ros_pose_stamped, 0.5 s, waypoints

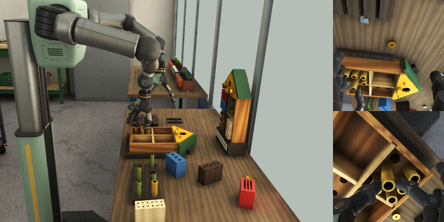R 402 5 108, -5 6 -100, -71 69 8, 17, tips 0 -18 144, 23 78 145, 0 16 146, -23 79 145. L 504 200 181, 2 -31 -95, 100 6 0, 126, tips 0 75 145, 23 -74 147, 0 -74 147, -23 -74 147. Base. Camera 380 -1327 659, 10 94 -33, 100 -9 4
right_pose: {position: {x: 0.4021, y: 0.0054, z: 0.1078}, orientation: {x: 0.389, y: -0.920, z: -0.036, w: 0.014}}
right_gripper: {position: 0.0168}
right_thumb: {thumb_x: 0.0000, thumb_y: -0.0183, thumb_z: 0.1441}
right_index: {index_x: 0.0230, index_y: 0.0776, index_z: 0.1447}
right_middle: {middle_x: 0.0000, middle_y: 0.0162, middle_z: 0.1456}
right_ring: {ring_x: -0.0230, ring_y: 0.0790, ring_z: 0.1450}
left_pose: {position: {x: 0.5041, y: 0.1995, z: 0.1812}, orientation: {x: 0.677, y: 0.719, z: -0.107, w: 0.112}}
left_gripper: {position: 0.1261}
left_thumb: {thumb_x: 0.0000, thumb_y: 0.0754, thumb_z: 0.1448}
left_index: {index_x: 0.0230, index_y: -0.0740, index_z: 0.1470}
left_middle: {middle_x: 0.0000, middle_y: -0.0745, middle_z: 0.1469}
left_ring: {ring_x: -0.0230, ring_y: -0.0740, ring_z: 0.1467}
base: {forward: 0.0000, left: 0.0000, turn_left: 0.000}

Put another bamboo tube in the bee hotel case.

right_pose: {position: {x: 0.4023, y: 0.0045, z: 0.0968}, orientation: {x: 0.389, y: -0.920, z: -0.036, w: 0.014}}
right_gripper: {position: 0.0019}
right_thumb: {thumb_x: 0.0000, thumb_y: -0.0100, thumb_z: 0.1408}
right_index: {index_x: 0.0230, index_y: 0.0776, index_z: 0.1446}
right_middle: {middle_x: 0.0000, middle_y: 0.0026, middle_z: 0.1406}
right_ring: {ring_x: -0.0230, ring_y: 0.0794, ring_z: 0.1448}
left_pose: {position: {x: 0.5040, y: 0.1995, z: 0.1812}, orientation: {x: 0.677, y: 0.719, z: -0.107, w: 0.111}}
left_thumb: {thumb_x: 0.0000, thumb_y: 0.0758, thumb_z: 0.1446}
left_index: {index_x: 0.0230, index_y: -0.0733, index_z: 0.1472}
left_middle: {middle_x: 0.0000, middle_y: -0.0743, middle_z: 0.1469}
left_ring: {ring_x: -0.0230, ring_y: -0.0739, ring_z: 0.1469}
base: {forward: 0.0000, left: -0.0001, turn_left: 0.000}
